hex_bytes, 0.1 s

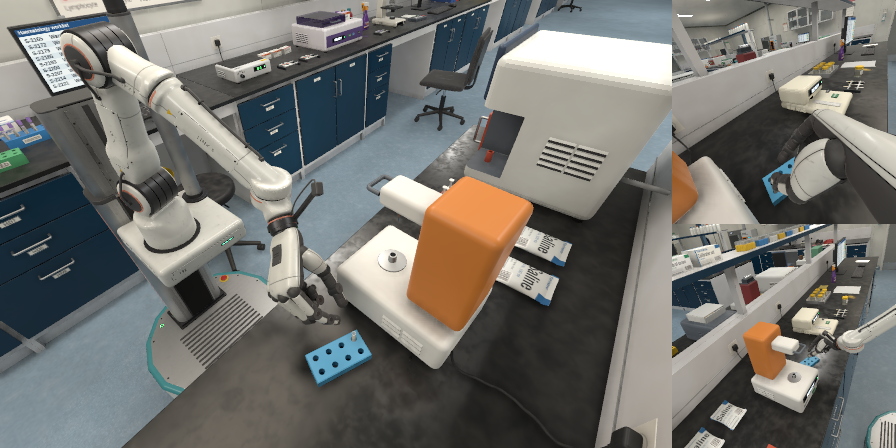R -13 568 347, 66 71 -24, -35 1 -94, 9, tips 21 45 177, 24 87 178, 7 62 106, -14 57 94, -30 55 85. Camera 703, -2 68 73, 100 2 0

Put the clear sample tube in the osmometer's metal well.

79680386E800800800F04800800800800800800800800800800800800800800800
